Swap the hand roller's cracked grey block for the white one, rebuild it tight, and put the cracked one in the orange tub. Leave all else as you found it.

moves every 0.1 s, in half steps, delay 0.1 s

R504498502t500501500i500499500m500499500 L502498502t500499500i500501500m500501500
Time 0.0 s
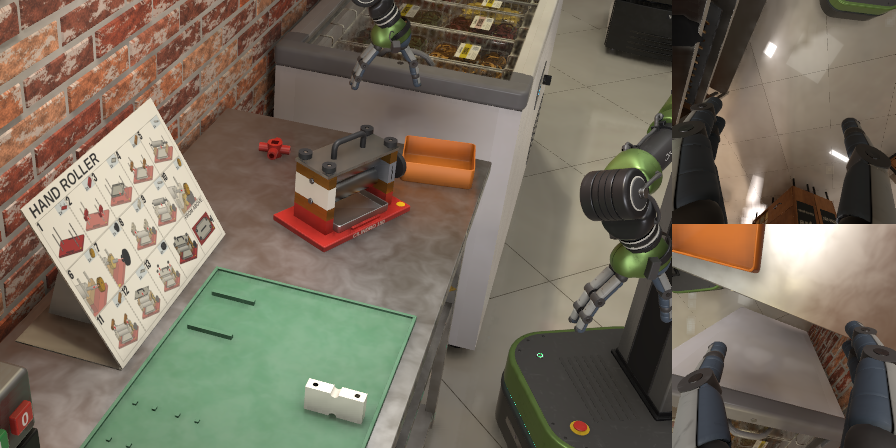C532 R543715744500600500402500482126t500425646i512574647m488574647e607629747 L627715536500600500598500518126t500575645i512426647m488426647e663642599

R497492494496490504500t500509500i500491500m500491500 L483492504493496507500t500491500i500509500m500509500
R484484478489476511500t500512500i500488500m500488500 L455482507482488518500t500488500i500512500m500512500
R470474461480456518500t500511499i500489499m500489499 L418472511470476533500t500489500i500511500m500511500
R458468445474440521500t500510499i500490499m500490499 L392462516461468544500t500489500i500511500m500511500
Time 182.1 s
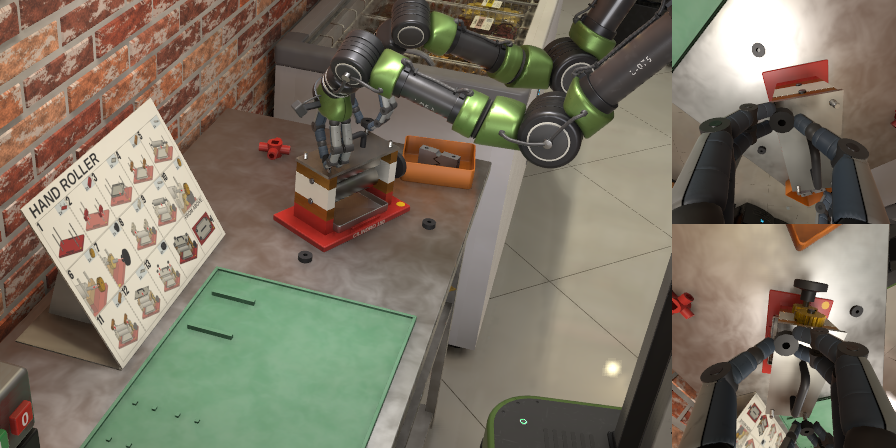C532 R530706677500600500585500448017t500483645i512518646m488517647e628673679 L511707635500600500452500588019t500518645i512483646m488481646e601664592

R502512500 L502512500
R502514500 L502514500m500508497
R502512500 L502512500t500493498i500505499
hold
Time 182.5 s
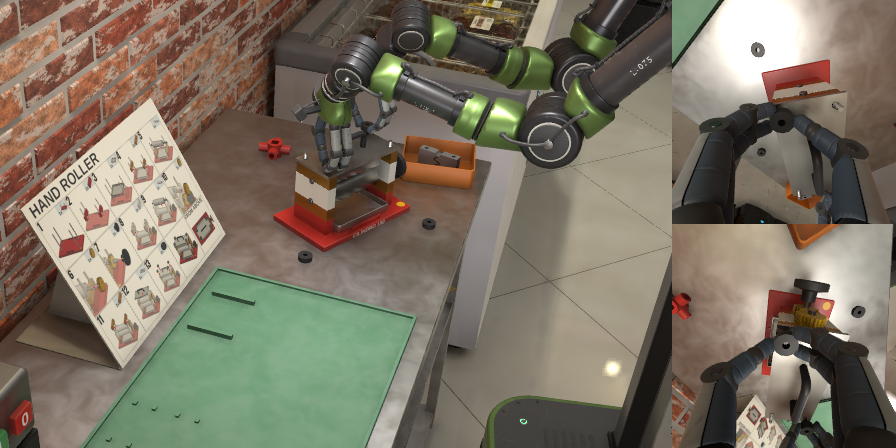C532 R530709676500600500585500448017t500483645i512518646m488517647e629673679 L511709635500600500452500588019t500518645i512483646m488482646e601664592

hold
Lt500492498
Lt500493498
hold
Lt500492497
R502500498t500507498i500495499m500494499 L500500498t500496499i500503499m500505499
R499498494t500501500i500499500m500499500 L497498494t500499500i500501500m500501500
R503498483t500499500i500501500m500501500 L495498485t500502500i500499500m500499500
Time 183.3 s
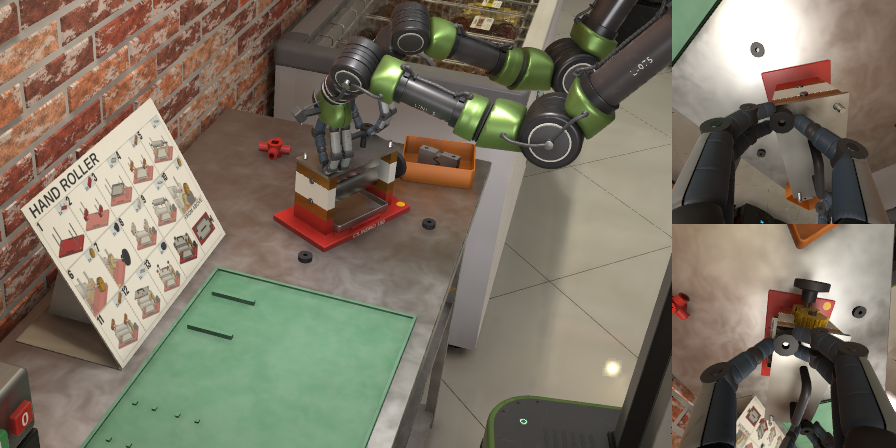C532 R530709676500600500585500448018t500482645i512517646m488517647e629673679 L511709635500600500452500588019t500518645i512483646m488481646e601664592

R511498471t500498500i500503500m500503500 L496498470t500502500i500497500m500498500
R522498475t500498500 L508498468
R535498499t500500499 L533498483i500498500
R536498528i500500499 L549498509m500501500
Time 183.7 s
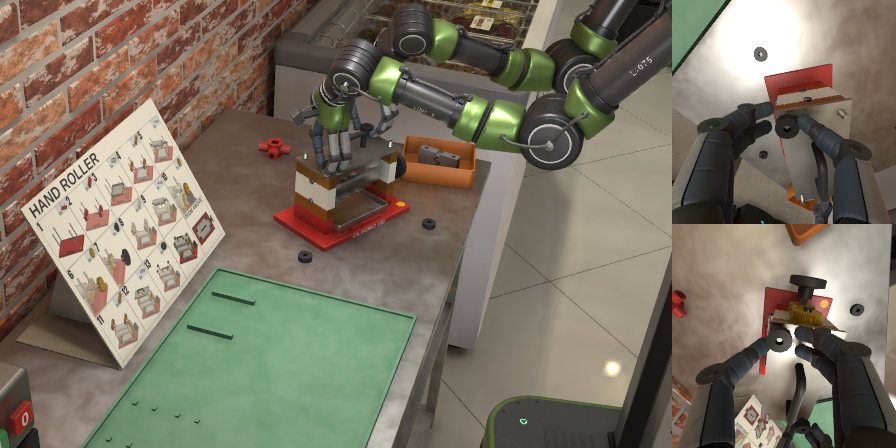C532 R531709674500600500585500448028t500475646i512520646m488519647e629673679 L510709632500600500452500588027t500524646i512480646m488479646e601664591

R524498548t500506498i500499500 L549500533
R504498550t500509498 L531500547t500491498
R476496533t500509498 L500498545t500490497
R454498507t500503500i500501500m500501500 L465498529t500496498i500499500
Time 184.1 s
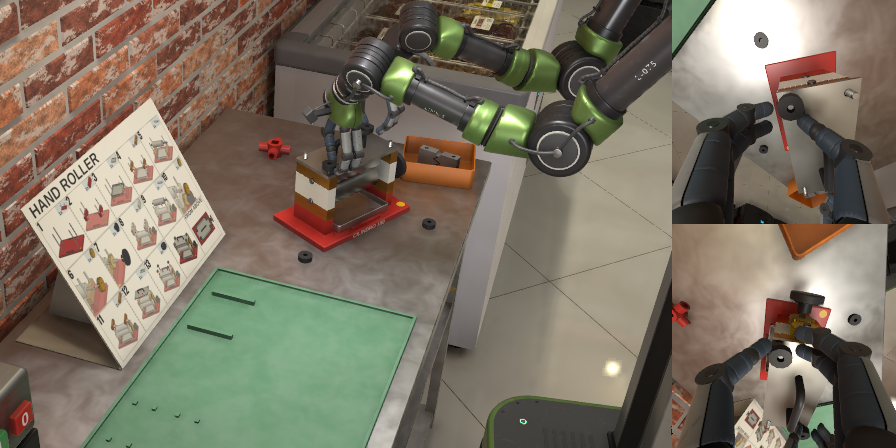C532 R534709680500600500585500448024t500479645i512520646m488520647e633675681 L516709636499600500452500588024t500522645i512480646m488480646e605667591

R445500476t500498500 L442500505t500501500m500499500
R454500452t500497501m500499499 L437500479t500503501
R474500438m500493498 L447502459t500503501i500509498
R499500443m500490498 L472500448i500512498
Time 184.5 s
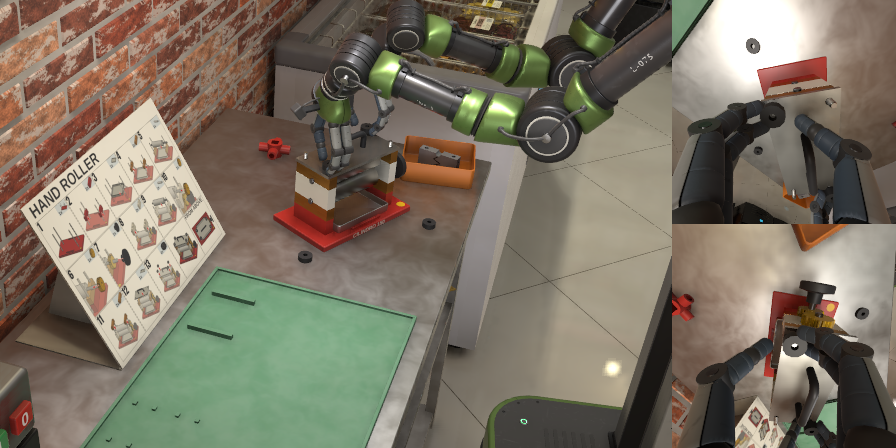C532 R528709677501600500585500448031t500479645i512526647m488527648e626672680 L510709637501600500452501588031t500521645i512472647m488474647e599662593

R527500462i500492499 L503502453m500508499
R545500491i500493499m500499500 L537500469i500501500m500508498
R557498524 L562498494m500503499
R550496547t500499500i500499500 L567494522i500498500m500500501
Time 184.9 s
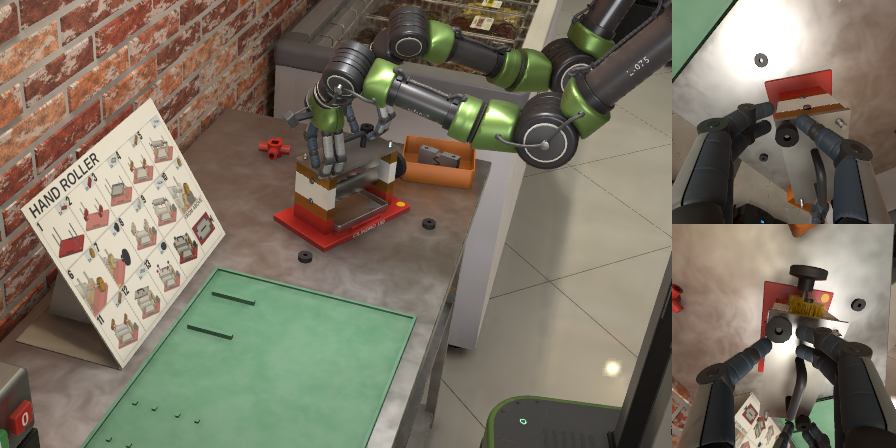C532 R530709672500600500585500448025t500478645i512520646m488520646e628673678 L509710631500600500452500588025t500522645i512481646m488480646e599663591

R528498562i500501500m500501500 L555496544i500498501m500499501
R505500558500502498500t500507498 L534500552500502498500t500492499
R474498535t500507498 L498498545t500492499
R454498505t500503499 L464498527t500497499
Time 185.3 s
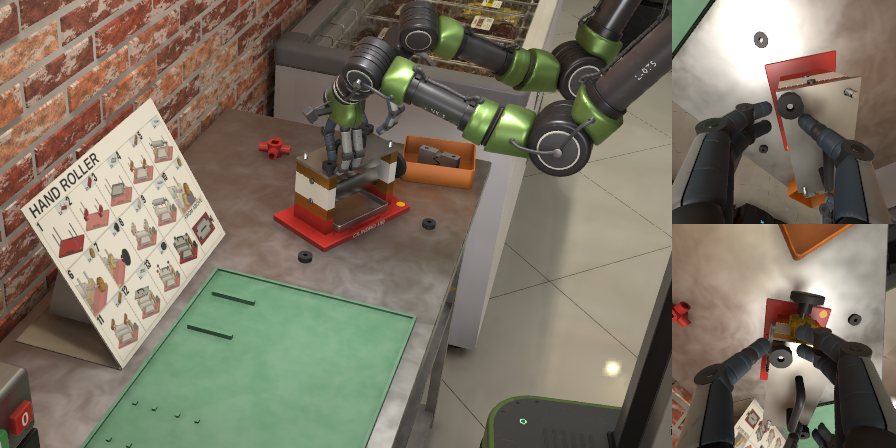C532 R534709680500600500585500448027t500477645i512521646m488521646e633675681 L516709637499600500452500588028t500523646i512478647m488479647e605667591

R444500474t500500501 L442502503
R456500451t500499501 L437500478t500501500i500503499
R474500440m500492499 L447502459i500509498
R502500445m500490499 L472500450i500511497
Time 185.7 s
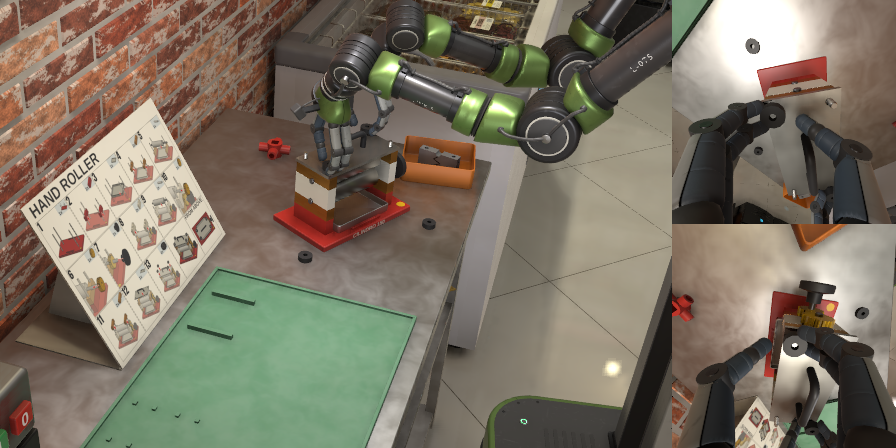C532 R528709677501600500585499448032t500478646i512526647m488527647e626672680 L510709637501600500452501588032t500522645i512473648m488474648e599662593

R527500462i500493499 L504500455
R547500489i500493499m500499500 L537500470i500501500m500507498
R557498524m500501500 L562498494i500499501m500503499
R547496546i500499500 L567496520i500498501m500501500
